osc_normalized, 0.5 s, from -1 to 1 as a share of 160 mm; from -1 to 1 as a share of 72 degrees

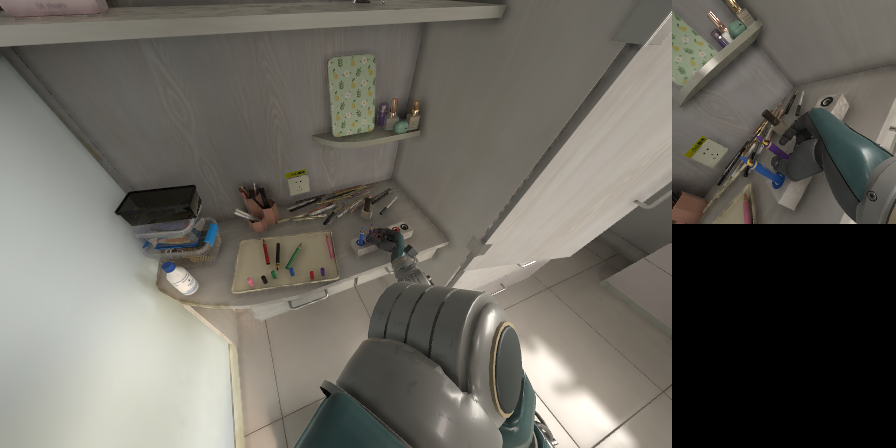R 289 -533 74, 98 -4 -22, -5 -100 -2, 11, tips 16 29 125, 16 65 126, 6 44 66, -10 43 58, -22 42 53. Base. Head -53 47. Camera 97 -68 656, 41 -54 -74, -80 -60 0

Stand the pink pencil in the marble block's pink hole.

[-0.199, 0.235, 0.070, 0.010, 0.208, 0.001, 0.76, -0.007, 0.001, 0.000, 0.000, 0.000, 0.000, 0.000, -0.001, 0.034, 0.001, -0.017, 0.027, 0.003, -0.011, 0.028, 0.000, 0.000, 0.000, 0.000, 0.000]
